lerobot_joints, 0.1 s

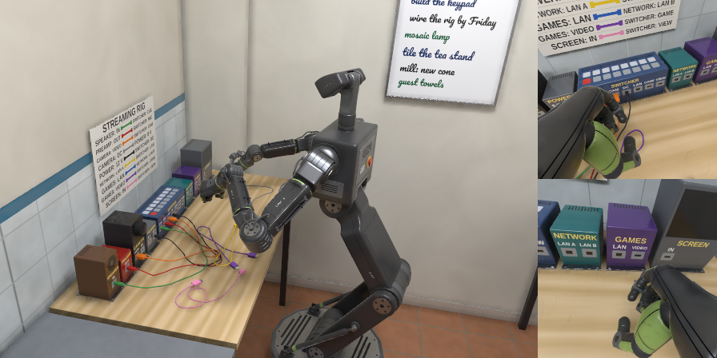R joints 57 33 -72 83 42 -46 73, 604 -81 856, 4 47 -88, 99 -12 -2, 14, tips 17 26 106, 17 67 108, 7 43 74, -10 40 66, -21 39 60. L joints 24 54 -25 126 41 -72 74, 473 213 967, 16 -47 -87, -95 -31 0, 11, tips 17 -29 106, 17 -65 108, 7 -43 74, -10 -40 66, -21 -39 59. Torso joints 442. Base. Camera -460 1618 1826, 40 -82 -42, -89 -45 4
{"right_j1.pos": 57.4, "right_j2.pos": 32.5, "right_j3.pos": -72.1, "right_j4.pos": 82.9, "right_j5.pos": 42.4, "right_j6.pos": -45.6, "right_j7.pos": 72.8, "right_grip.pos": 14, "right_thumb_x.pos": 17.4, "right_thumb_y.pos": 26.3, "right_thumb_z.pos": 106.4, "right_index_x.pos": 17.5, "right_index_y.pos": 67.1, "right_index_z.pos": 107.8, "right_middle_x.pos": 6.5, "right_middle_y.pos": 43.4, "right_middle_z.pos": 74.1, "right_ring_x.pos": -9.9, "right_ring_y.pos": 40.1, "right_ring_z.pos": 65.9, "right_little_x.pos": -21.4, "right_little_y.pos": 38.6, "right_little_z.pos": 59.8, "left_j1.pos": 24.0, "left_j2.pos": 54.0, "left_j3.pos": -24.7, "left_j4.pos": 126.4, "left_j5.pos": 41.0, "left_j6.pos": -71.6, "left_j7.pos": 74.2, "left_grip.pos": 11, "left_thumb_x.pos": 17.0, "left_thumb_y.pos": -28.7, "left_thumb_z.pos": 106.2, "left_index_x.pos": 17.4, "left_index_y.pos": -65.4, "left_index_z.pos": 108.1, "left_middle_x.pos": 6.6, "left_middle_y.pos": -43.1, "left_middle_z.pos": 73.7, "left_ring_x.pos": -10.3, "left_ring_y.pos": -40.4, "left_ring_z.pos": 66.3, "left_little_x.pos": -21.2, "left_little_y.pos": -39.4, "left_little_z.pos": 59.2, "t1.pos": 441.5, "forward.pos": 0.0, "left.pos": 0.0, "turn_left.pos": 0.0}

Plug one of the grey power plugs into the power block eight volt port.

{"right_j1.pos": 56.5, "right_j2.pos": 28.4, "right_j3.pos": -69.9, "right_j4.pos": 76.4, "right_j5.pos": 35.3, "right_j6.pos": -47.9, "right_j7.pos": 80.5, "right_grip.pos": 14, "right_thumb_x.pos": 17.4, "right_thumb_y.pos": 26.2, "right_thumb_z.pos": 106.4, "right_index_x.pos": 17.5, "right_index_y.pos": 67.1, "right_index_z.pos": 107.7, "right_middle_x.pos": 6.5, "right_middle_y.pos": 43.7, "right_middle_z.pos": 73.5, "right_ring_x.pos": -10.0, "right_ring_y.pos": 40.1, "right_ring_z.pos": 65.8, "right_little_x.pos": -21.2, "right_little_y.pos": 38.6, "right_little_z.pos": 59.9, "left_j1.pos": 23.9, "left_j2.pos": 54.1, "left_j3.pos": -24.7, "left_j4.pos": 126.4, "left_j5.pos": 41.0, "left_j6.pos": -71.5, "left_j7.pos": 74.2, "left_grip.pos": 12, "left_thumb_x.pos": 17.1, "left_thumb_y.pos": -28.5, "left_thumb_z.pos": 106.9, "left_index_x.pos": 17.2, "left_index_y.pos": -65.6, "left_index_z.pos": 108.2, "left_middle_x.pos": 6.6, "left_middle_y.pos": -43.1, "left_middle_z.pos": 73.8, "left_ring_x.pos": -10.3, "left_ring_y.pos": -40.4, "left_ring_z.pos": 66.4, "left_little_x.pos": -21.2, "left_little_y.pos": -39.5, "left_little_z.pos": 59.1, "t1.pos": 441.5, "forward.pos": 0.0, "left.pos": 0.0, "turn_left.pos": 0.0}
